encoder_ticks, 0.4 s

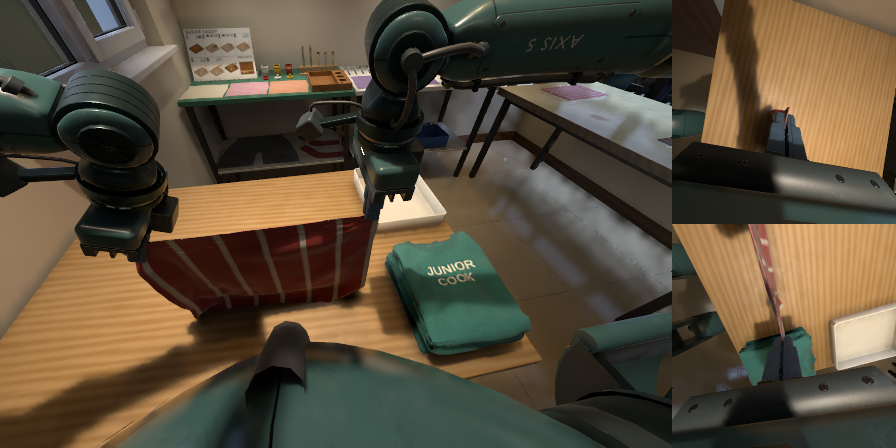R joints 120 38 -100 121 -71 85 -9, 364 -113 1066, 9 0 -100, 100 -1 9, 2. L joints 126 40 -116 126 101 -98 -14, 363 227 1042, 10 43 -90, 100 -4 9, 2. Torso joints 387. Base. Head -10 46. Camera 109 -14 1316, 68 -12 -72, -17 -99 0
3411,2482,910,3421,1245,3017,1941,2,3485,2504,730,3477,3194,933,1886,2,387,0,0,2048,1935,2572

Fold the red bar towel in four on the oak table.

3411,2481,910,3421,1245,3018,1941,1,3485,2504,730,3478,3194,933,1886,1,387,0,0,2048,1935,2573
